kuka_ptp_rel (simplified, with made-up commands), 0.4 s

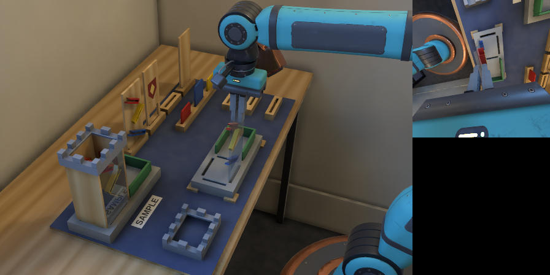R joints -3 -21 117 0 84 90, 438 18 214, 0 0 -100, 100 4 0, 5. Camera 120 890 842, 33 -73 -60, -91 -42 0

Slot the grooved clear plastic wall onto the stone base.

PTP_REL {A1 -0.01, A2 0.00, A3 0.95, A4 0.00, A5 -0.96, A6 0.01}
GRIP(0.0)
